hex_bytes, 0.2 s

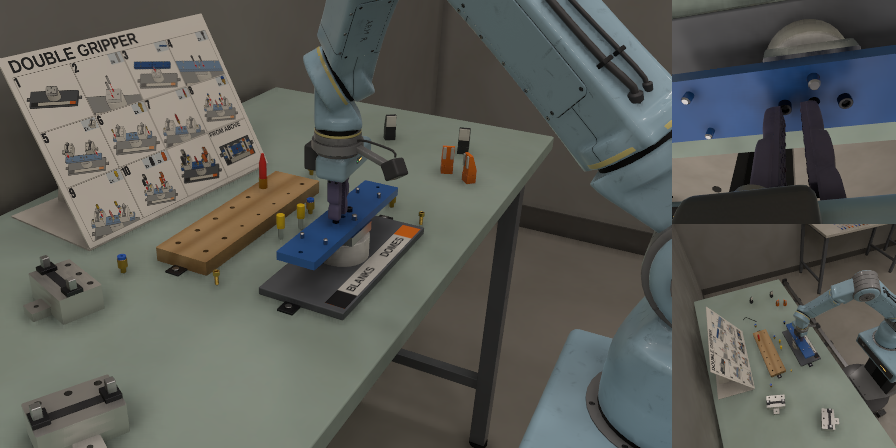R 9 456 943, 0 100 0, 39 0 92, 12. Base. Camera 549, 1 45 89, 100 -2 0

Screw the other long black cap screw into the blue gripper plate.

7FE81080A8007FD768FFF800800800
